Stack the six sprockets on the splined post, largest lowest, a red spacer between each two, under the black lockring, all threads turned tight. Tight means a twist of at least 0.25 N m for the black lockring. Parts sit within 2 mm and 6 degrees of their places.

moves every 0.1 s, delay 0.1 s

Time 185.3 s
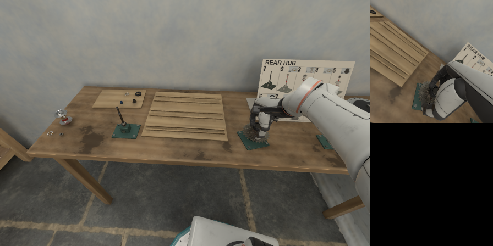C546 R575627361500600500505500600034t521525677i524600677m509562606r486557593l470555585e543535236

R527502494i497503500
R522502484
R513500477i499496499
R501500474i500494499
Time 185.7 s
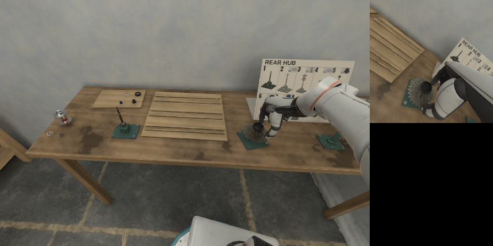C547 R586627361500600500505500600041t522525677i520614679m509562606r486557593l470555585e543535240

R490500475i501492500
R480501483i502492500
R471501493i503491500
R470502505
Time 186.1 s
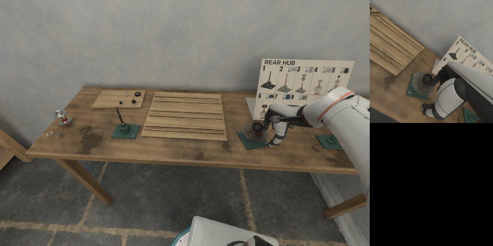C546 R584627352501600501507499600037t521525677i520606678m509562605r486557593l470555585e537537231

R478501516i502501500
R488501522i501504500
R499501526i500508501
R511501524i499511502
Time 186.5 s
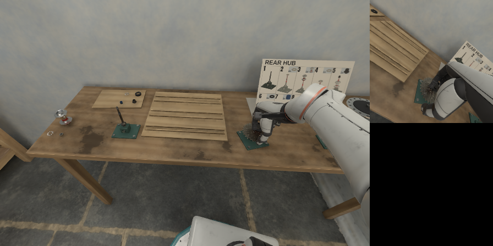C546 R575627355500600500506500600034t521525677i523599677m509562605r486557593l470555585e541536231

R522501518i497512502
R527501507i497508501
R527501494i497503500
R521501484
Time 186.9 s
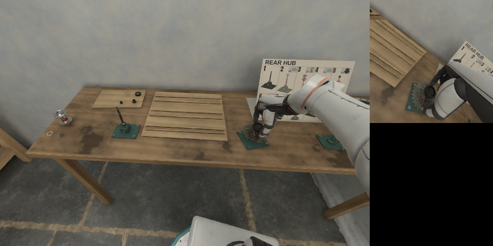C547 R581627364500600500505500600040t521526677i522612679m509562606r486557593l470555585e544535240

R512500477i500496499
R501500475i501494499
R490500476i502491500
R480501482i502491500
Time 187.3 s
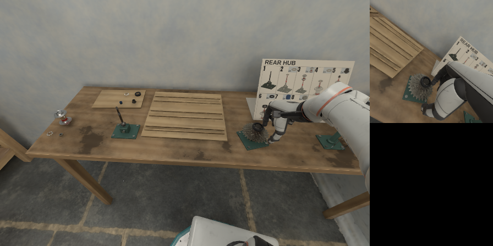C547 R587627356500600501505499600041t521525677i519614678m509562606r486557593l470555585e540535236

R471501493i503490500
R470501505
R478501516i502501500
R488501523i501503500
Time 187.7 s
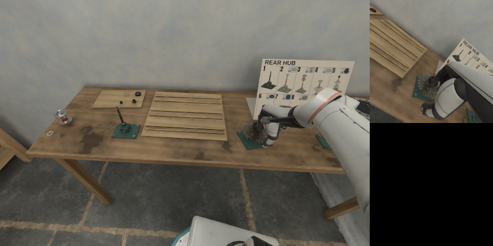C546 R578627352501600501506499600035t522525677i521602678m509562605r486557593l470555585e538537228

R499501526i500507501
R511501523i499510502
R522501518i497512502
R522501510i497508501
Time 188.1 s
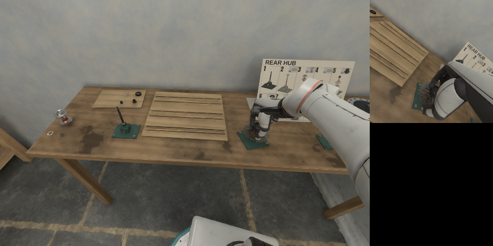C546 R576627362500600500504500600036t521526677i524604678m509562606r486557593l470555585e543535236

R512502503i497503500
hold
Ri500498499
hold
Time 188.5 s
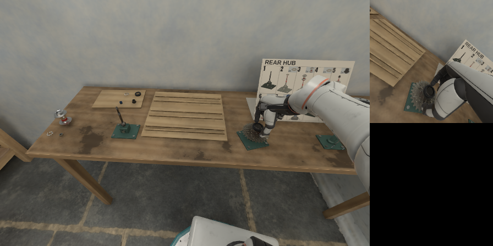C547 R581628364500600500505500600040t522526677i520612679m509562606r486557593l470555585e544535241

R506499497i500497500
R515499492i500497500
R517499485i501496500
R512500478i501495500
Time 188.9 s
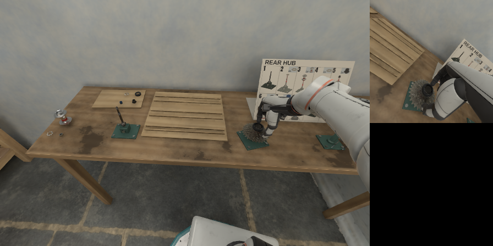C547 R584627363500600500505500600040t522525677i520611678m509562606r486557593l470555585e544535241

R502501475i501494500
R492502476
R483502482i502493499
R474502490i503492499
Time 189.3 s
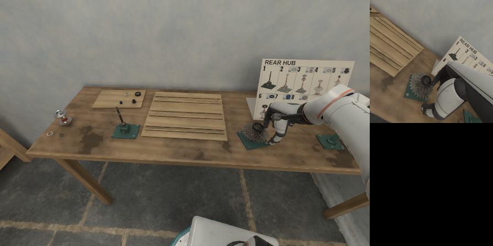C547 R587627354501600502506498600040t521525677i519611678m509562606r486557593l470555585e539536234

R472502501
R476501511i501501501
R484500519i500503501
R494500524i500505501
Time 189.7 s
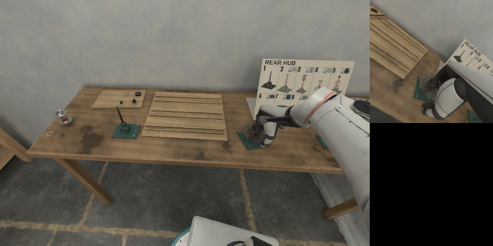C546 R576627353501600500506500600035t521525677i522601677m509562605r486557593l470555585e539537229

R505501524i499509501
R516501521i498511501
R524501513i497510501
R527501502i498505501
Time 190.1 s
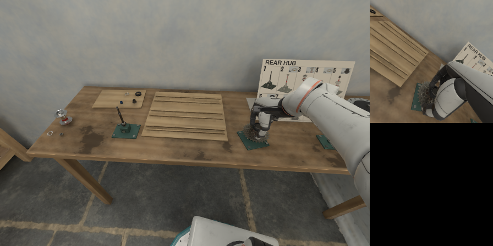C546 R576627361500600500504500600036t521526677i523604678m509562606r486557593l470555585e544535238

R525501492i498502500
R520500483i499498500
R510500478
R500500475i501495500
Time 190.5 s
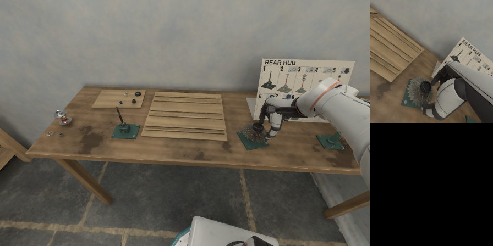C547 R587628360500600500505500600041t522525677i520613678m509562606r486557593l470555585e543535240

R490500478i502493500
R480501483i503491499
R473501492i503491499
R470501504i503498500
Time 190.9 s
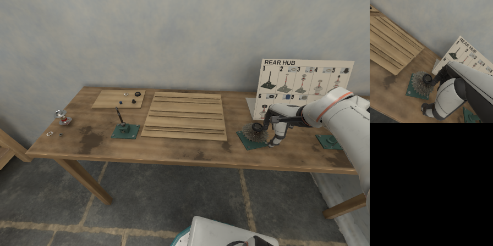C546 R585627352501600501507499600037t521525677i520606678m509562605r486557593l470555585e537537231

R479501508
R491500505i501503501
Ri500504501
hold
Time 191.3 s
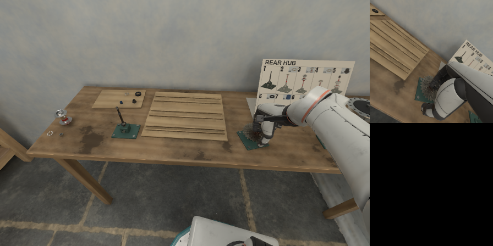C546 R576628353501600500505500600036t521525677i523603678m509562606r486557593l470555585e539537228

Ri499505500
R500500501i499506500
R499500504i498507500
R499500506
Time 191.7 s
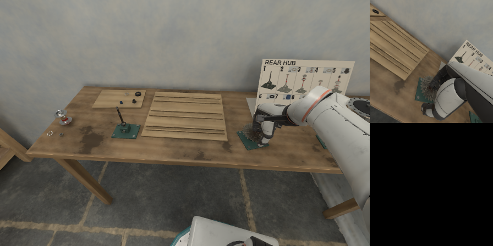C546 R576628353500600500505500600036t521525677i522603678m509562606r486557593l470555585e539537229

R499500506i498508501
R499500506i498510501
R500500507i498511501
R502500507i498511501
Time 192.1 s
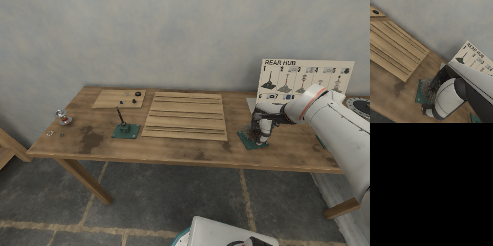C546 R574628355500600500505500600036t521525677i522604678m509562606r486557593l470555585e540537230

R503500507
R503500507
R503500506
R503500505
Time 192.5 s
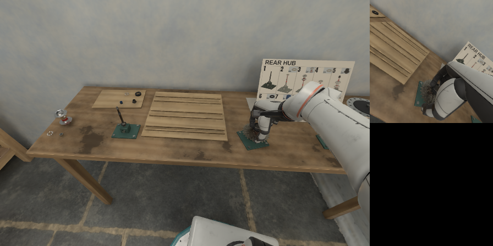C546 R574627358500600500504500600039t521525677i522611679m509562606r486557593l470555585e542536232

R504500505i498502500
R504501506i498500499
R504501505i499499499
R504501504i499498500
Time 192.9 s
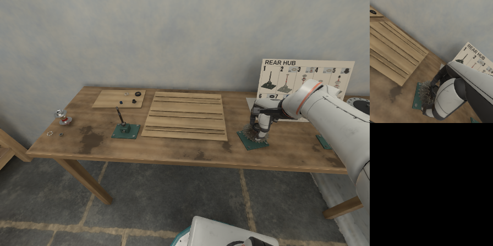C546 R575627360500600500505500600040t522525677i520612678m509562606r486557593l470555585e543536235

R505500504i500498500
R506500504i500498500
R506501504i500498500
R506501503i500498500
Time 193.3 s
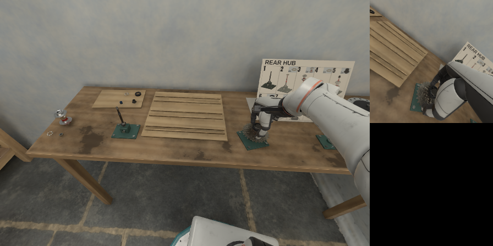C547 R576627362500600500505500600039t522525677i521610678m509562606r486557593l470555585e543535237

R506500502
R506500501i500498500
R506501501
R506501501i500497500
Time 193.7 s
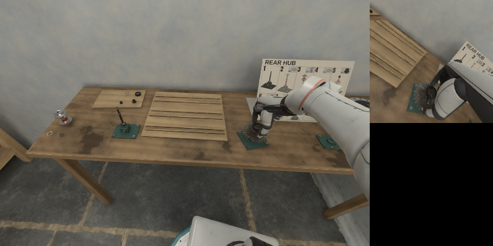C547 R579627364500600500505500600039t522525677i521609678m509562606r486557593l470555585e544535239

R507501500
R507501499
R507501498
R506500498
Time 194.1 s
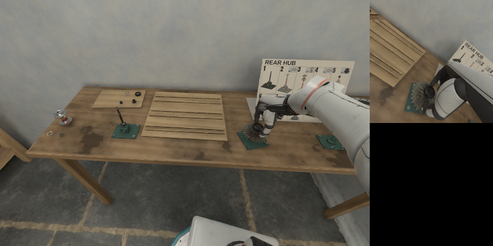C547 R581627364500600501505499600038t521525677i521608678m509562606r486557593l470555585e544535240

R506501497i500497500
R506501497
R505501496
R505501496
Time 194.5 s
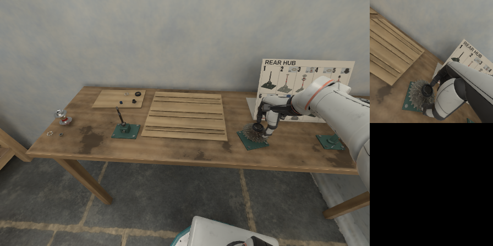C547 R583627364500600501505499600038t521525677i521608678m509562606r486557593l470555585e544535241

R505501495i500496500
R505501495
R504501494
R504501494
